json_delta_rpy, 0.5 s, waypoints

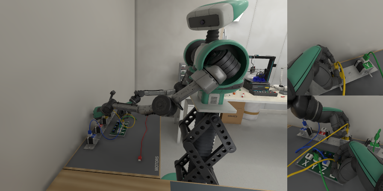R 493 -47 40, -3 61 -79, 100 6 1, 0, tips 18 39 107, 20 51 107, 7 45 63, -10 43 56, -22 42 51. L 630 -55 59, -1 -62 -78, -100 5 -3, 11, tips 18 -28 106, 18 -66 108, 7 -43 74, -10 -41 65, -21 -39 59. Base. Camera 269 892 562, 9 -94 -34, -99 -10 2

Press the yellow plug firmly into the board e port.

{"right": {"position": {"x": -0.7, "y": 0.3, "z": 0.7}, "rotation": {"roll": 0.0, "pitch": -0.1, "yaw": 0.0}, "grip": 0.11, "thumb": {"thumb_x": -1.0, "thumb_y": -11.0, "thumb_z": 0.2}, "index": {"index_x": -3.4, "index_y": 15.2, "index_z": 0.2}, "middle": {"middle_x": -0.6, "middle_y": -1.8, "middle_z": 10.5}, "ring": {"ring_x": 0.0, "ring_y": -2.2, "ring_z": 7.3}, "little": {"little_x": 0.5, "little_y": -2.1, "little_z": 6.6}}, "left": {"position": {"x": -0.6, "y": -0.2, "z": 0.2}, "thumb": {"thumb_x": 0.2, "thumb_y": 0.2, "thumb_z": -0.4}, "index": {"index_x": -0.4, "index_y": -0.5, "index_z": -0.1}, "middle": {"middle_x": 0.0, "middle_y": 0.1, "middle_z": -0.5}, "ring": {"ring_x": 0.0, "ring_y": 0.0, "ring_z": -0.5}, "little": {"little_x": 0.3, "little_y": 0.0, "little_z": 0.0}}, "base": {"forward": 0.0, "left": 0.1, "turn_left": 0.0}}
